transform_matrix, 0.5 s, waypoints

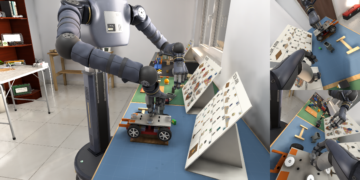R 522 -121 853, 0 0 -100, -36 93 1, 16, tips 16 32 123, 23 65 125, 6 61 124, -10 43 56, -22 42 51. L 450 169 895, 0 0 -100, -67 74 0, 37, tips 14 -20 125, 23 -73 125, 7 -73 125, -10 -40 66, -21 -39 59. Base. Camera 995 -687 1216, -68 66 -33, 70 72 0
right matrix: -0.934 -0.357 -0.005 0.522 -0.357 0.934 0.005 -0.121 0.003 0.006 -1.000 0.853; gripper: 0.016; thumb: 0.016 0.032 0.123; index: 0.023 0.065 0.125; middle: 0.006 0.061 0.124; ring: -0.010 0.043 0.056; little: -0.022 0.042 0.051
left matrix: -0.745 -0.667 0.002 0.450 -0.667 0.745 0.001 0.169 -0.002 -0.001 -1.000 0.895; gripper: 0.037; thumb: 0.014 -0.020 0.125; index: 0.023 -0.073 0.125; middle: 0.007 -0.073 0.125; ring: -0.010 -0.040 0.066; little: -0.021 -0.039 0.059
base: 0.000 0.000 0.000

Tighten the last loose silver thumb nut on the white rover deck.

right matrix: -0.948 -0.317 -0.003 0.521 -0.317 0.948 0.005 -0.122 0.001 0.006 -1.000 0.853; gripper: 0.001; thumb: 0.023 0.052 0.116; index: 0.021 0.050 0.120; middle: 0.006 0.057 0.122; little: -0.021 0.042 0.051
left matrix: -0.745 -0.667 0.002 0.449 -0.667 0.745 0.001 0.169 -0.002 -0.001 -1.000 0.895; thumb: 0.015 -0.020 0.125; index: 0.024 -0.073 0.125; little: -0.021 -0.039 0.060
